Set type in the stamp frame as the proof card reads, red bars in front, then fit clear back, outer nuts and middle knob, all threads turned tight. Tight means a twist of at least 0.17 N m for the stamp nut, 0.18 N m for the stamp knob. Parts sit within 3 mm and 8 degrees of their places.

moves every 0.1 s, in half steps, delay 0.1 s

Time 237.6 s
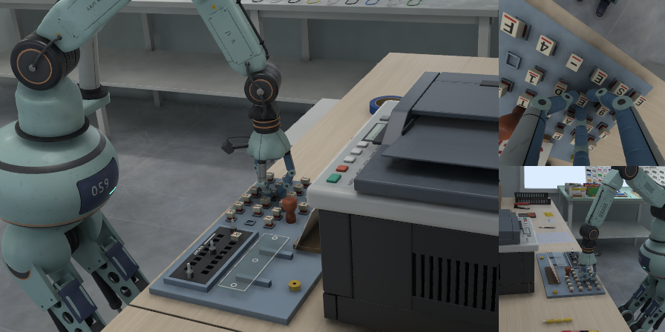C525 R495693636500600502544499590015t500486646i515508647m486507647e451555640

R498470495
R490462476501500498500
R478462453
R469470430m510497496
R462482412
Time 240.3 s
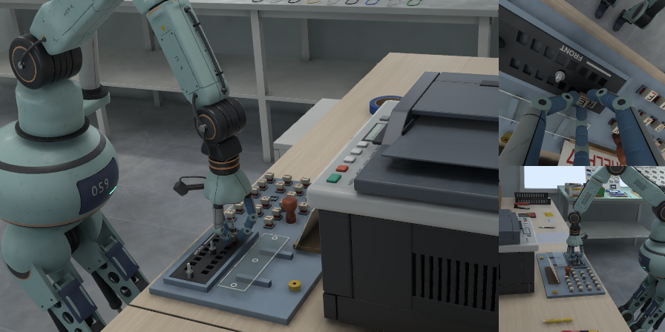C525 R474691585498600505545497589015t500487646i515509647m486508647e438555612

hold
hold
hold
Rt500502499i494498498m506499498
Rt500499500i499500500m501500500
Rt500498500i502501500m498501500
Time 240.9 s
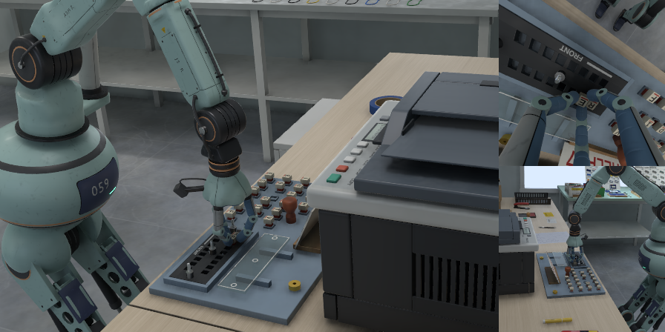C525 R474691585498600504545497589016t500486646i515509648m486508647e438555611

Rt500496500i504502500m497502500
Rt500494500i504503499m496503499
Ri503502499
Ri500500499
Rm500501500
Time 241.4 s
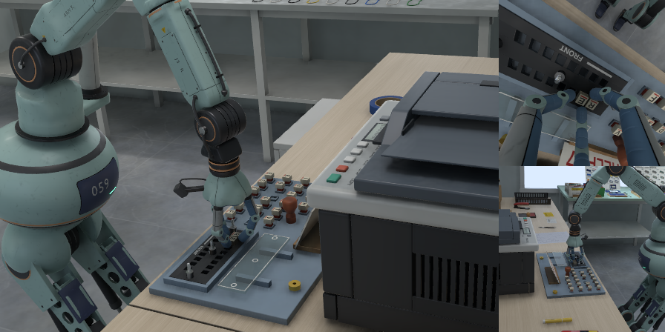C525 R474691585498600504545497589028t500479646i520511647m481511646e438555611

R500498500
R500496500
R502488501
R502476501
R507468513
R515464534
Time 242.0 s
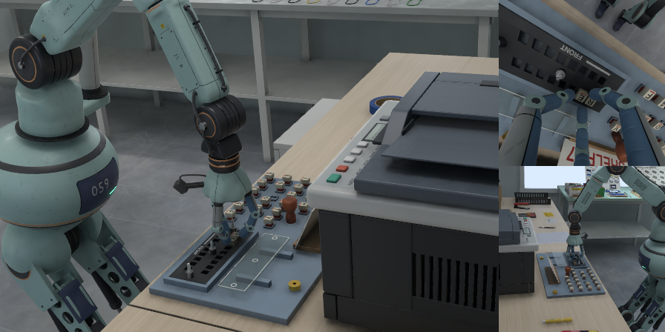C525 R474689585499600504545497589027t500479646i519511647m482511646e437553613

R527470559
R536486578
R544498589498500499500
R545504592
R546506590
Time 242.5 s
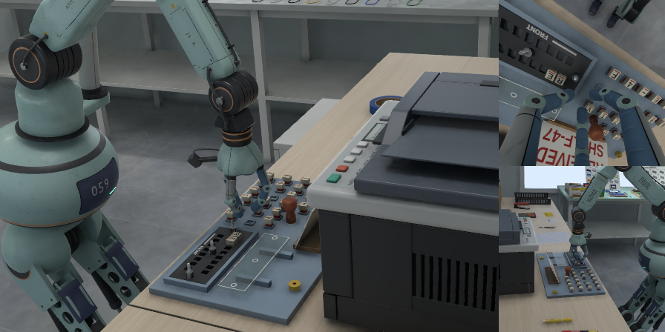C525 R482683602499600503545498589027t500479646i519511646m482511646e439548623

R550506586501498498500
R561506580
R569506573499498497500
R577506564
R582506558
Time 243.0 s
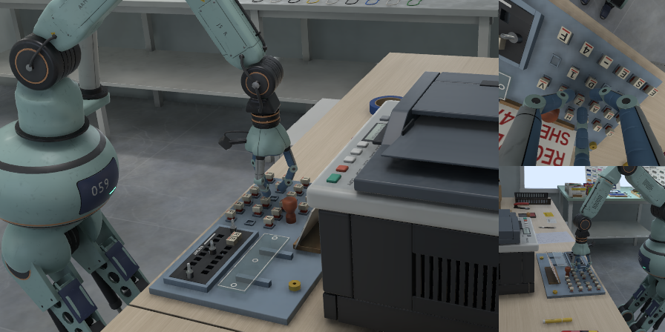C525 R497684624500600503544498590027t500479646i519511646m482511646e447552635

R584506554
R583506552499500497500
R575508547
R559508538
R539510524
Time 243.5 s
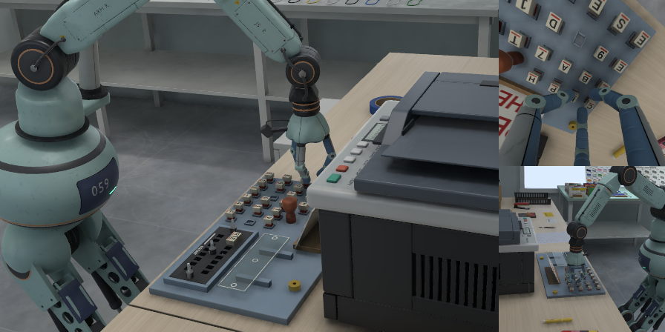C525 R519686639500600502544498590027t500479646i519511646m482511646e457563643

R521512512
R507510504
hold
hold
hold
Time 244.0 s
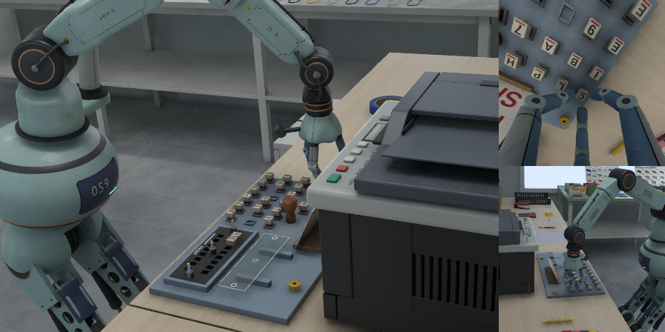C525 R525688643501600502544498590027t500479646i519511646m482511646e460567645

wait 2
R500510500499498502500
R500520500
R500522500
R500516500
R500508500
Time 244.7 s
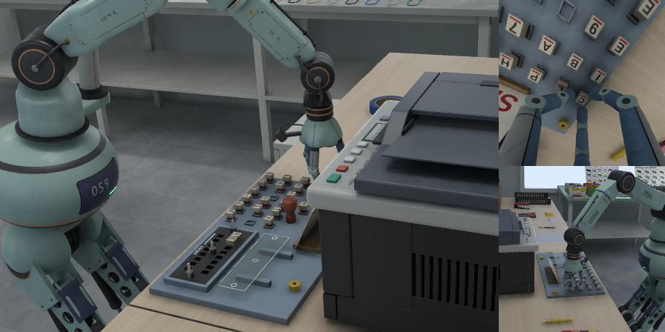C525 R525692643500600502543498590027t500479646i519511646m482511646e461570645

hold
hold
Rt500504500i496498500m504497500
hold
Rt500504500i496498500m504497500
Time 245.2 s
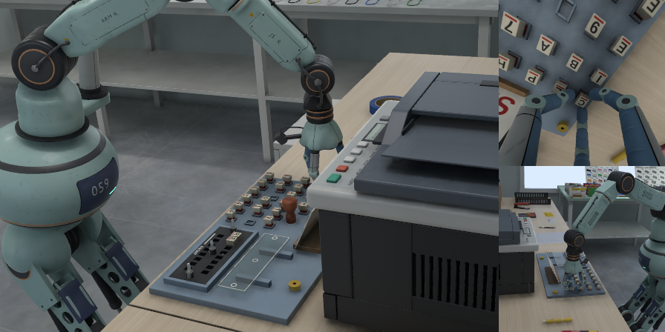C525 R525693643500600502543498590025t500480646i518510647m482511647e461570645

Rt500504500i496498500m502499500
Rt500504501i500500499m500501500
Rt500504500i500500499
Rt500501499i496498498m505497498
Rt500503497i490495496m510494495
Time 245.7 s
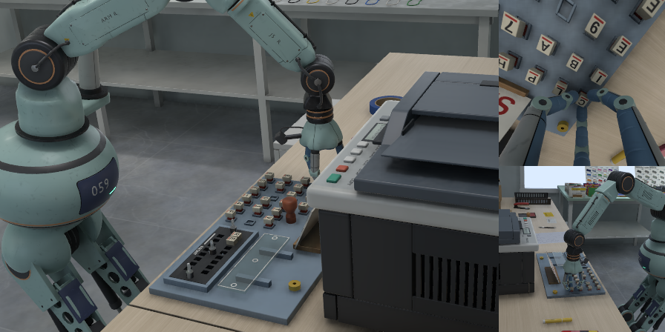C525 R525693643500600502543498590019t500486647i516509647m484510647e461570645

Rt500504497i489494496m511493495
Ri491496496m510495495
Rt500505498
Rm509497496
hold
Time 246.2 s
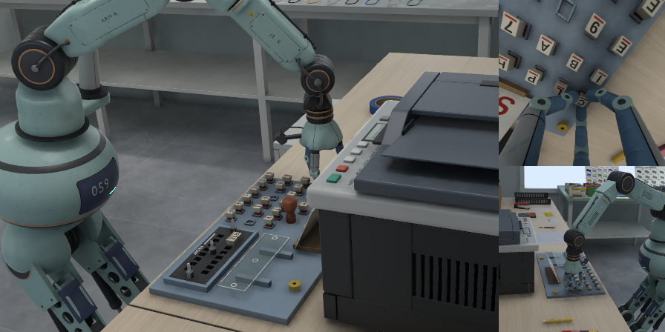C525 R525693643500600502543498590015t500486646i515507646m485507646e461570645

R500498500
R500486500
R497474498
R479464488
R459462475
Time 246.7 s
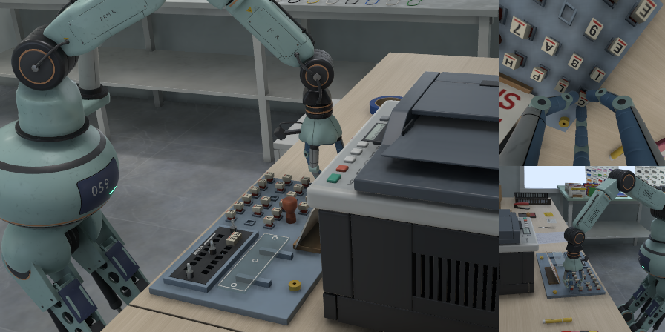C525 R524689642500600502543498590015t500486646i515507646m485508646e460568645

R440470459i491498497m510496496
R425484449
R419492445
R419494445
R419496443
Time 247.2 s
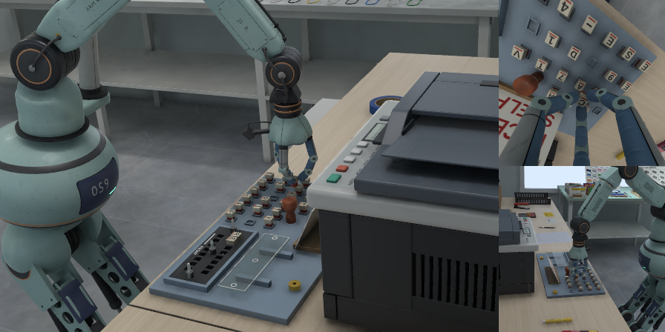C525 R506683630501600502543498590016t500486646i515508647m485508647e451555639

R421496440502502501500
R430496433
R438496426500500500500
R445496418
R451496415
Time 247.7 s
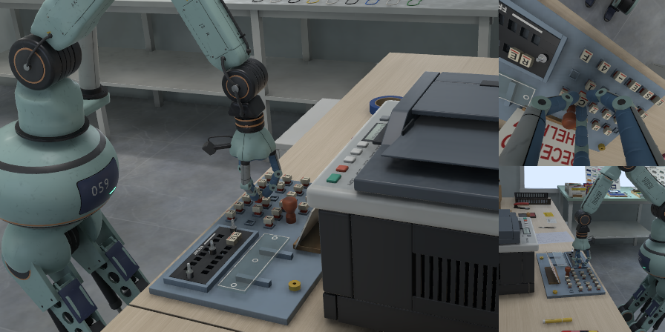C525 R486682611501600503544497590016t500486646i515508647m485508647e441548629

R456496411
R458498412i490497496m510497495
R459504413502500501500
R463512419
R472526440
